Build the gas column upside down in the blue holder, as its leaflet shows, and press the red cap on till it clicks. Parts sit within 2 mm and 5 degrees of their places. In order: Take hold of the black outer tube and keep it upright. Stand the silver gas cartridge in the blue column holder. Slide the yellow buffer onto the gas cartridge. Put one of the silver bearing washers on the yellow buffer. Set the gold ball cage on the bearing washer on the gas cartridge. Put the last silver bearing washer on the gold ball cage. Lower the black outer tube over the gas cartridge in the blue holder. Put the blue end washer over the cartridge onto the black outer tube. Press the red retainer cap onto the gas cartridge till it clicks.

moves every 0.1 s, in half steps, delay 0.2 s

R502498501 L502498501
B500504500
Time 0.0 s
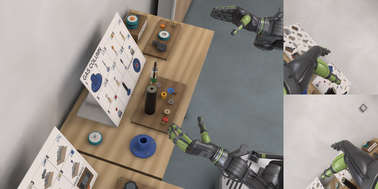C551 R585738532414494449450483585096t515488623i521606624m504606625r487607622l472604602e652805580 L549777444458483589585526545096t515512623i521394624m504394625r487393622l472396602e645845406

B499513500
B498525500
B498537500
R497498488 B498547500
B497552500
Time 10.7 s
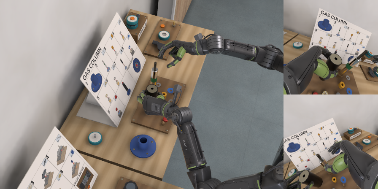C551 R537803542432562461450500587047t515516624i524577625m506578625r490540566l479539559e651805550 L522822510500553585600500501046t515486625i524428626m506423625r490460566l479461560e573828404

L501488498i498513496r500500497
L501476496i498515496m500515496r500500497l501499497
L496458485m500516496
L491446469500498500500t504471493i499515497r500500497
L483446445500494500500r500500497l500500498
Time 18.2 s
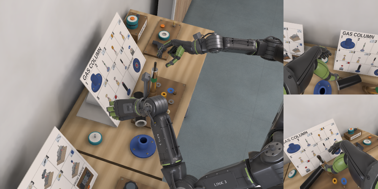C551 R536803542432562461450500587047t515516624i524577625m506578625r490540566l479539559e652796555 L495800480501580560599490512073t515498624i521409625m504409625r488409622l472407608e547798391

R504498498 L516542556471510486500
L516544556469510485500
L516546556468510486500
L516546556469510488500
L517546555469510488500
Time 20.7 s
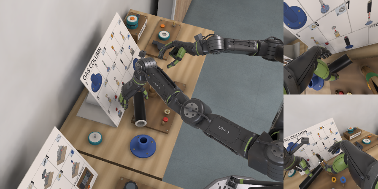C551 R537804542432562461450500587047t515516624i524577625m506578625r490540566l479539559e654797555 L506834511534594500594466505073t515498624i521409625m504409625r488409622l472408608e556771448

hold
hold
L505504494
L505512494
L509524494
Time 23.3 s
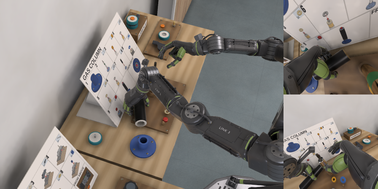C551 R537804542432562461450500587047t515516624i524577625m506578625r490540566l479539559e654797555 L510845511534594500594466506054t515489624i521421625m504419625r488418622l472418609e557775448

Lt500496500i500499500m500505500r500505500l500505500
Lt500501500m500505500r500505500l500505500
Lt500492499i500504499m500501499r500501500l500503500
Lt501480497i500511499m500504499r500503499
Lt502469493i500516497m500506498r500504499
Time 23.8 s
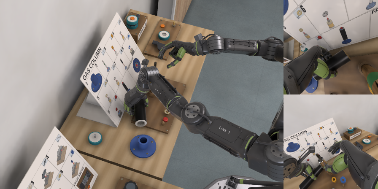C551 R537804542432562461450500587047t515516624i524577625m506578625r490540566l479539559e654797555 L509845511534594500594466506047t515486625i521423625m504425626r488425622l472426609e557775448

L501490496504500501500m500507498
L500484493508498503500t502470493i499516497m500509498l500502500
L498474489512496504500i499517497
L499464487518496503500m500510498
L501456486524496505500
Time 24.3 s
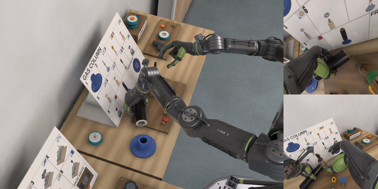C551 R537804542432562461450500587047t515516624i524577625m506578625r490540566l479539559e654797555 L509844511533594502594467505043t516483624i521425625m504425625r487425622l472428609e554777443

L503456485528496506500e461508424
L507462488532496506500e468510425
L510466490534494508500
L511470491534494508500
L513472492535494506500
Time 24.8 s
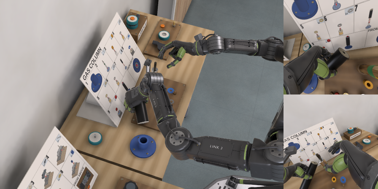C551 R537804542432562461450500587047t515516624i524577625m506578625r490540566l479539559e654797555 L509835508527593526596472502043t516483625i521425626m504424626r488428621l472429609e543780422

L513478492535494506500
L512480494536494509500
L514480495536494509500i500519496m501510497
L515482496534494508500r500503500
L517484497534494508500
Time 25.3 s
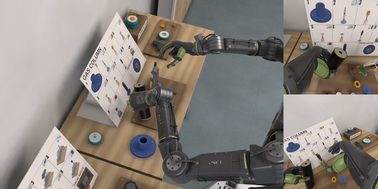C551 R537804542432562461450500587047t515516624i524577625m506578625r490540566l479539559e654797555 L512828508517581557598479500042t514482624i521424626m503425626r488429621l472429609e541788405

L518488499536494509500
L518490499536494509500i499518496r500502500
L518492499537494507500
L519494501537494507500e539548481
L519496501536494509500r500503499e545552489
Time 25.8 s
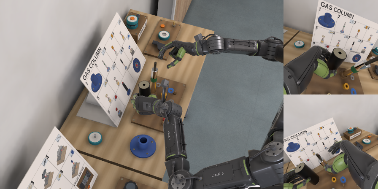C551 R537804542432562461450500587047t515516624i524577625m506578625r490540566l479539559e654797555 L516824509507559581599488500042t514482624i522425626m504425626r488431621l472429609e547799394

L517498500536494509500e556558494
L516502499536492509500e569562501
L514504501536492509500t505472492
L514504501534494508500
L511504498527496507500e593556526
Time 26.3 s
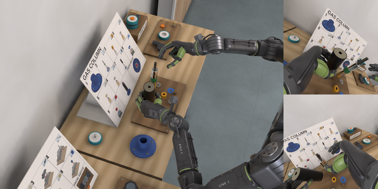C551 R537804542432562461450500587047t515516624i524577625m506578625r490540566l479539559e654797555 L520823510498528596600495503042t514482625i522425626m504426625r487432621l472429609e562814391

L508506496521496505500e580542529
L505506496515496503500e561526525
L504500498509498501500
L502498497504498501500
hold
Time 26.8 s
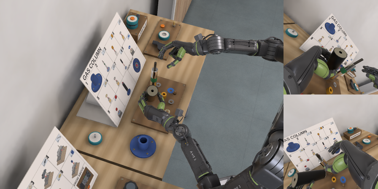C551 R537804542432562461450500587047t515516624i524577625m506578625r490540566l479539559e653797555 L522824510493505600600500507042t516482624i522425626m504426625r487432621l472429609e583827397

L501496498
hold
hold
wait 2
Lt503472493i498518495r500501500
hold
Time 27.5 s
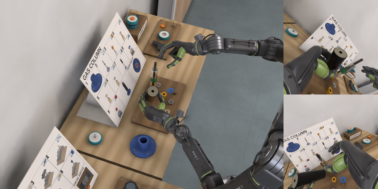C551 R537804542432562461450500587047t515516624i524577625m506578625r490540566l479539559e653797555 L522825510493504600600500507042t516482624i522425626m504426625r487432621l472429609e586828398

L500496500
hold
hold
hold
L500494497499500502500
L500494497494500501500
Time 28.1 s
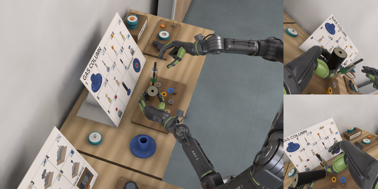C551 R537804542432562461450500587047t515516624i524577625m506578625r490540566l479539559e653797554 L522825511493504600600500507042t516482624i520425625m504426625r487432621l472429609e586828399

L501496496488500499500
L501496496483500500500
L501496496477500501500
L501498496470500500500
L501498496467500501500
